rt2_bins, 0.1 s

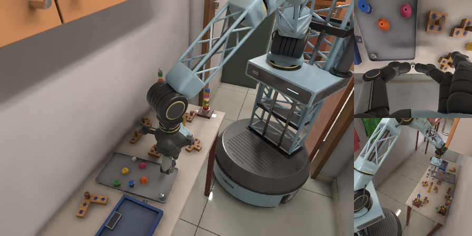R 761 123 759, -11 -8 -99, -79 -59 14, 8, tips 0 -17 158, 30 101 173, 0 14 160, -30 102 174. Base. Camera 1022 551 1357, -42 -65 -63, -84 55 -1

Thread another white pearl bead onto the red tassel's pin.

0 118 123 140 128 128 142 255 128 128 128 128 128 128 128 128 128 128 129 127 128 128 128
